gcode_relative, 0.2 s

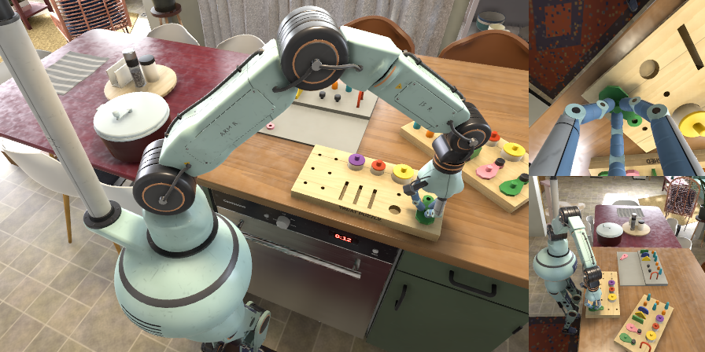R 292 -501 981, 0 0 -100, 93 36 0, 9, tips 0 -12 146, 11 6 146, -11 7 146. Base. Camera -344 -430 1690, 59 35 -73, 45 -89 -6

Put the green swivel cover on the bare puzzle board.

G91 G1 X-0.1 Y-0.1 Z-2.7 A0.0 B0.0 C-0.3 S0.0
